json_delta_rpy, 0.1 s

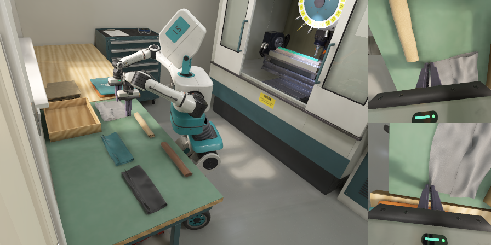R 480 -338 13, 4 2 -100, 91 40 4, 7. L 406 -116 13, 4 1 -100, 95 31 4, 7. Base. Camera 363 1351 837, -19 -84 -51, -98 17 8

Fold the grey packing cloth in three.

{"right": {"position": {"x": 1.9, "y": 0.9, "z": 0.0}, "rotation": {"roll": 0.1, "pitch": -0.3, "yaw": 0.0}, "grip": 0.02}, "left": {"position": {"x": 1.9, "y": 0.3, "z": 0.1}, "rotation": {"roll": 0.0, "pitch": -0.3, "yaw": 0.0}, "grip": 0.02}}
